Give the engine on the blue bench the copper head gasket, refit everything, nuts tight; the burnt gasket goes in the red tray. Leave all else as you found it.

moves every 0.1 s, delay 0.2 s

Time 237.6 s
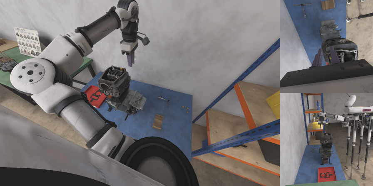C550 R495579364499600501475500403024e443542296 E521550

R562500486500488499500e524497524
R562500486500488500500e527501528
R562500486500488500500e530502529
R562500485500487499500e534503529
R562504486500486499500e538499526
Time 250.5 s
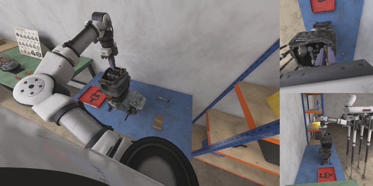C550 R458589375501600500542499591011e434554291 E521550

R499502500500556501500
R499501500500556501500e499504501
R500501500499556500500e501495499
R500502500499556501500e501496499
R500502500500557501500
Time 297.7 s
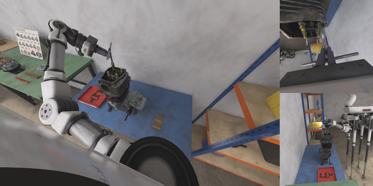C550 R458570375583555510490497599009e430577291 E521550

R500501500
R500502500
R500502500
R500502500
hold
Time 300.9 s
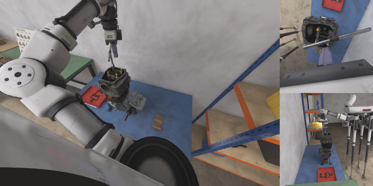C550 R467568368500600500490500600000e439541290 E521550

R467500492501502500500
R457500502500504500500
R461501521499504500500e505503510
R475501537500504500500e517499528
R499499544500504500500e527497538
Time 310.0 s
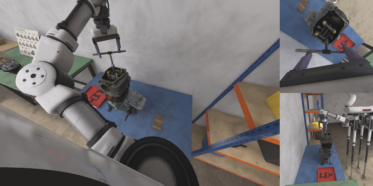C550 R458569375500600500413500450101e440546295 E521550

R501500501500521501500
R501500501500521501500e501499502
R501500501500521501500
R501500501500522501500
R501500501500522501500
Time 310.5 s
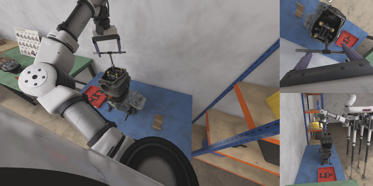C550 R458569375500600500405500469101e440547296 E521550

R501500501500522501500e501495498
R501500501500522501500e502489496
R500500500500500500500e500502501
hold
hold
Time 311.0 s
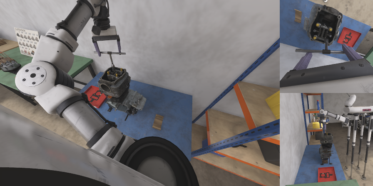C550 R458569375501600500402500480100e440546295 E521550

hold
hold
hold
R500500500500485501500e502486494
R500500500501467501460e502482491
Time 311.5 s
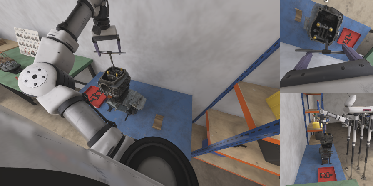C550 R458569375501600500402501478100e440547295 E521550

R500500500501457501460
R500502500501453500460e501493496
R500503501500451500500
R500502500500451500460
R501502500501455499460
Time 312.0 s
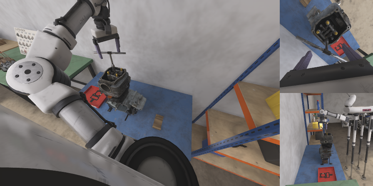C550 R458569375499600500438500421087e441541292 E521550

R501501500501462500460
R500501500500478500460
R500500500500492500463
hold
hold
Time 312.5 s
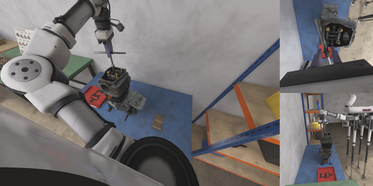C550 R458570375500600500497500400015e441540292 E521550

hold
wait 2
R500500500500499500500
R500499500500497500500
R500497500
R500492499
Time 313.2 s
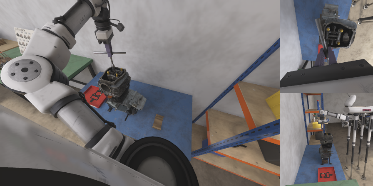C550 R458570375500600500499500400013e441540292 E521550

R500484499e503500505
R501478498500502500500
R503481489499508497500
R507486477499516493500
R508492468498522491500
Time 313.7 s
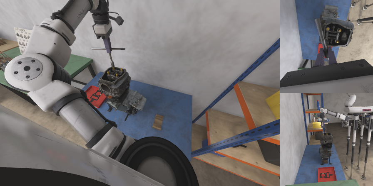C550 R459562373501600500495500400013e442540293 E521550

R508498465497524490500e483511482
R507505472497519492500e486510485
R505509482497513495500e492504488
R503507491e497499493
R501502497499502499500
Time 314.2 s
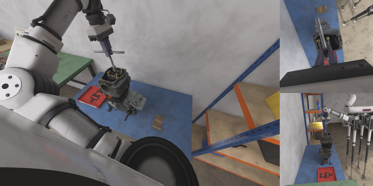C550 R463563358515599494461500408013e435544284 E521550

hold
hold
R500504501501500500500
R500508501501499499500
R497506502
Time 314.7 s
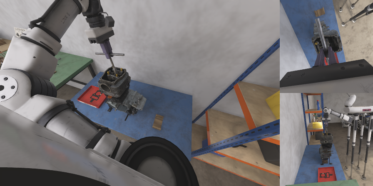C550 R463564358515599493459500409013e434544284 E521550

R496502502
R502501499
R507501497
R501500499
R495500502
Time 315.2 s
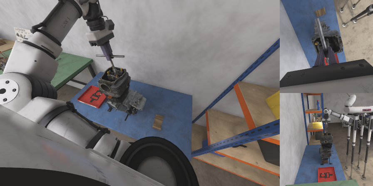C550 R464566358516599494460501408013e433546283 E521550

R499501500
R505501498e500496497
R501500499
R496500502
R501500500500500501500
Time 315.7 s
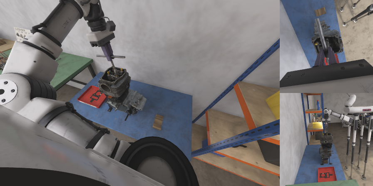C550 R464566358516599494460501408013e433545283 E521550

R509500496502500505500
R512500494504500508500
R509500495504500508500
R504500498503500507500
R501500500502500506500e502492496
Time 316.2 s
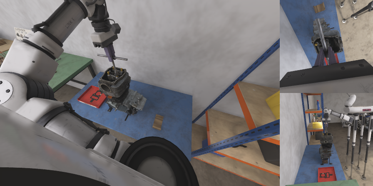C550 R466567356506600498460501408013e433544281 E521550

hold
R499501500501500502500
hold
hold
hold
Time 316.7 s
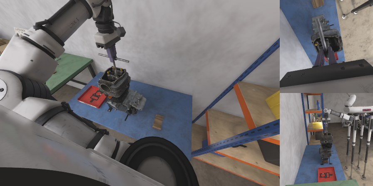C550 R467567356501600500460500408013e433542280 E521550

R498504501
R497508501500500502515
R497507501
R498502500501500502500
R498500500
hold
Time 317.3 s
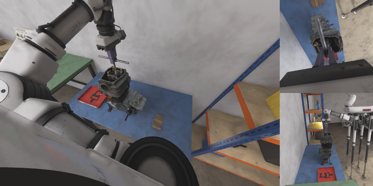C550 R467569356500600500460500409020e433543280 E521550

hold
R500498500
R499486499
R495476497500500500472
R481483491
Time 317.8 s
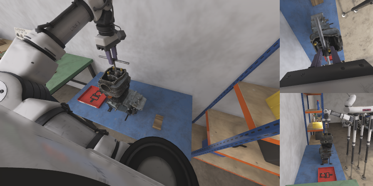C550 R466567356499600500460500409028e433542280 E521550

R469497485
R475512489e490506481
R490520495e495500485
R499515499e498498492
R500505500e500498498
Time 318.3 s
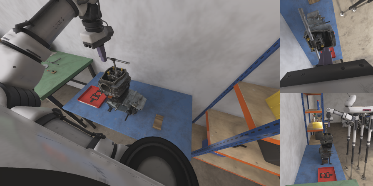C550 R457567351499600501460500409000e431542273 E521550

hold
hold
R499500511500494499500
R500500523499487499500e507502522
R511501534499479499500e514501534
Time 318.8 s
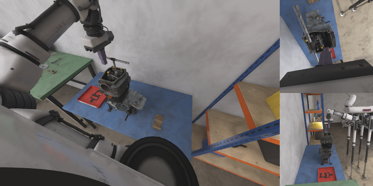C550 R456568353500600501463500407000e431541274 E521550

R526501536500473500500e518500537
R540501522501471500500e516500530
R546500500501470500500e509499514
R537500476501470500500e497499494
R521500460501470500500e487501479
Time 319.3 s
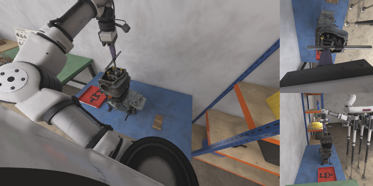C550 R471568365500600499510499400000e438541288 E521550

R496500456500470500500
R475500461500470499500
R460500480500470499500
R454500502499470499500
R464500526499471500500
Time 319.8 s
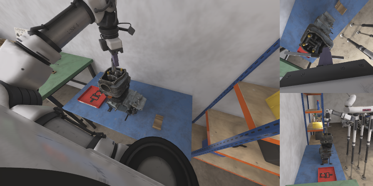C550 R467569347500600501561501421000e430542272 E521550

R480500541500471500500
R506500544500470500500e518498539
R527500537500470501500e520501541
R543500517500471501500e515500527
R546500495501471501500e506498509
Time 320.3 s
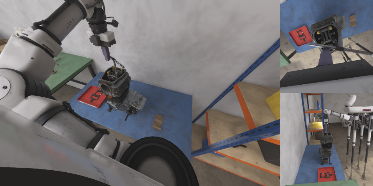C550 R462568364501600499594499465000e436542285 E521550

R534500472501470500500e494500490
R516500457501470500500e485500473
R491500456500470500500e480504463
R470500465500470499500e481505461
R457500486500470499500e488502471
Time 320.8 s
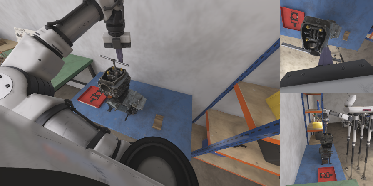C550 R475569351499600500598501520000e433542279 E521550

R455500508499470499500e497498488
R468500531499471500500e506499515
R487500544500471500500e513500534
R513501543500470501500e518500540
R532501533501470501500e519497535
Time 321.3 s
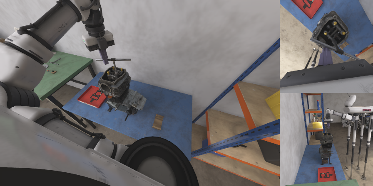C550 R457569358501600499573500569000e433542278 E521550

R544500511501471501500e512500521
R544499487501471500500e503500505
R530500466501470500500e491502486
R510500455501470500500
R485500458500470499500
